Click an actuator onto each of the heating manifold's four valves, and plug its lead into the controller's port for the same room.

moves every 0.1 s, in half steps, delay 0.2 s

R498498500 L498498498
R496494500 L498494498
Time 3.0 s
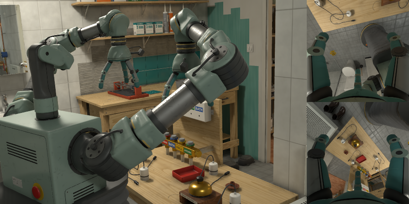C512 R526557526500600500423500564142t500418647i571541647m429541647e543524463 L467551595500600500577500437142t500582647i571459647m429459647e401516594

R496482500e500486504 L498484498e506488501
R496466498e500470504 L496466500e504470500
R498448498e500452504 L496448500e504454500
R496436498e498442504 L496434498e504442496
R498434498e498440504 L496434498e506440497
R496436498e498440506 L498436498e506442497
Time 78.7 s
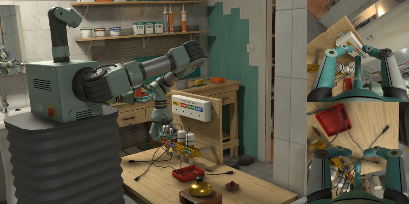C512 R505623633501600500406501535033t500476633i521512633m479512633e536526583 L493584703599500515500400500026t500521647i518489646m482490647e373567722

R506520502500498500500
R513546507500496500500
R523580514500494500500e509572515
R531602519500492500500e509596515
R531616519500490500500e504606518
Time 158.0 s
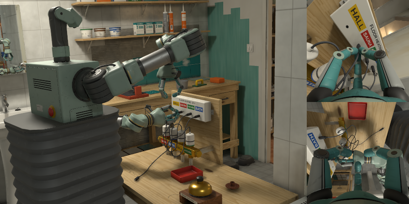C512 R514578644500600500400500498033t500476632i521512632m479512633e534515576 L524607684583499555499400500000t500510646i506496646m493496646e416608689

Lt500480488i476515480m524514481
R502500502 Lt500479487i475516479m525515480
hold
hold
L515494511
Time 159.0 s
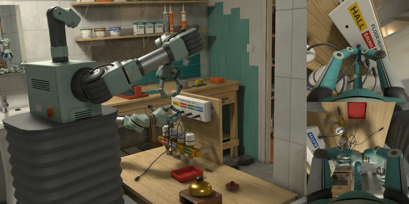C512 R513577644500600500400501498033t500476632i521512632m479512633e534515577 L526607685583499555499400500000t500509646i505496646m493496646e417607689

L525496518
hold
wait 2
L509496507
L498496500
L494498498
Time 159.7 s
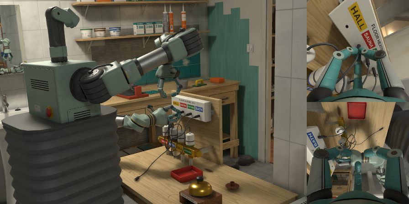C512 R513577644501600500400501498033t500476632i521512632m479512633e534515577 L526607685583499555499400500000t500509646i506496646m494496646e418607689

hold
hold
hold
hold
Lt500482489i477514482m522513483
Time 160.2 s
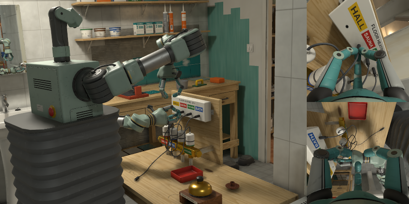C512 R514578644500600500400500498033t500476632i521512632m479512633e534515577 L526607685583499555499400500000t500509646i505496646m494496646e417608689

Lt500485492i481512487m518511487
hold
L500498500
L504498502t500485492i482512487m518510487
Lt500491494i489508491m511507491
Lt500502498i502500497m499500497
Lt500509500i511494500m490495500
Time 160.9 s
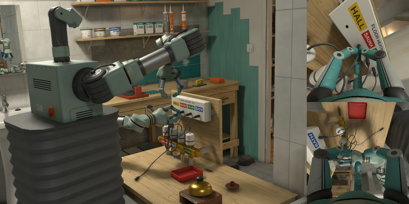C512 R514578644500600500400500498033t500476632i521512632m479512633e534515576 L526607685583499555499400500000t500510646i505496646m493496646e417608689

Lt500510501i512493501m489494501
Lt500510502i512493502m490494502
Lt500504500i509495501m495497501
Lt500501500i507497501m499499501
L492496497t500499500
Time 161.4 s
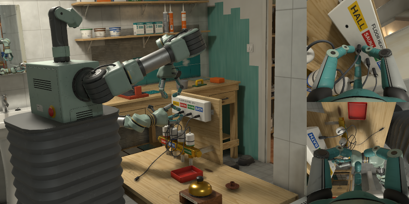C512 R514578644500600500400500498033t500476632i521512632m479512633e534515577 L527608685583499555499400500023t500521647i516490646m483490646e417607689

L473494484t500499500i502500501
R496500498 L450484470e478510504
R483518491 L437446465500502500500i499501500
R466540479 L436406475500506500500i498501500
R445570463 L445386513500516500500i497501499
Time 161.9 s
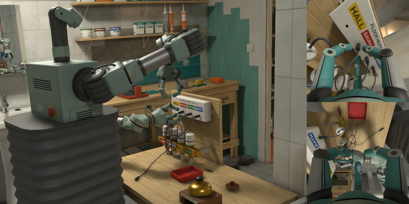C512 R514578644500600500400500498033t500476632i521512632m479512633e534515576 L523607683583499555499400500029t500521647i522488647m482489647e415609689

R430592454 L452392550500524500500
R420606447 L462418567500524500500i498501500
R416612447 L473448560500518500500
R416612445 L483474537
R417612443 Li499500500
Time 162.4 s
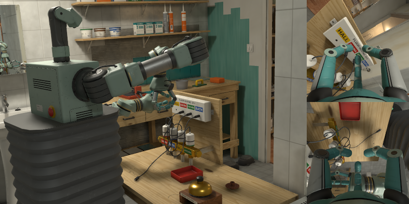C512 R506590638500600500400500498033t500476632i521512632m479512633e537523576 L513590685588500548500400500027t500521647i519489646m482489647e406599702

R419612441
R421614443
R424616445 L500496498
R428616450
R433612456
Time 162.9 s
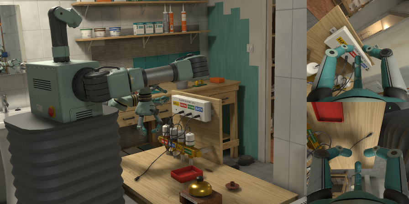C512 R487616626501600500400501498033t500476632i521512632m479512633e538540582 L511585691591500542500400500026t500521647i518489647m482489647e401595707

R443602461
R458582470e482572519
R472558480
R485532489
hold
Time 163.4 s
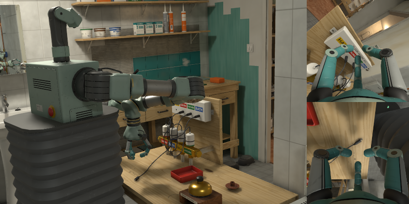C512 R474639617500600500400500498033t500476632i521512632m479512633e535562589 L511585691591500542500400500026t500521647i518489647m482489647e402595707

hold
hold
R498498498
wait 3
L498498498
hold
hold
R500520500500496500500
R500544500500492500500
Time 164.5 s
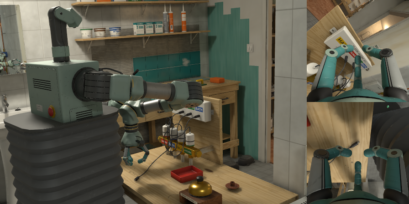C512 R472644616500600500400500498033t500476632i521512632m479512633e533565590 L511585691591500542500400500026t500521647i518489647m482489647e402595707

R500576500500488500500
R500592498500488500500
R500588498500490500500e487554493
R498572498e488544495
R498548498e490528497
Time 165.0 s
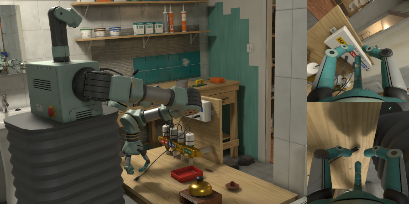C512 R472656616500600500400500492033t500476632i521512632m479512633e532572589 L511585691591500542500400500026t500521647i518489647m482489647e402595707

R498532498t500505500i496498500m503498500 L498496498
Rt500506500m504497500
Ri496498500m504497500
Rt500503500i496498500m504498500
R500500498t500503500i496498500m504498500
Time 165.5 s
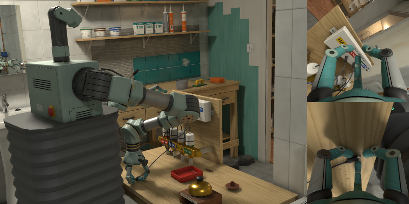C512 R472665616500600500400500490025t500480632i518510632m482510632e530578588 L511585691591500542500400500026t500521647i518489647m482489647e402594707

Ri496498500m504498500
Rt500503500i496498500m504498500
R498500498t500503501i496498501m504498501
Rt500499500i500500501m500500501
Rt500500499i498499498m502499498
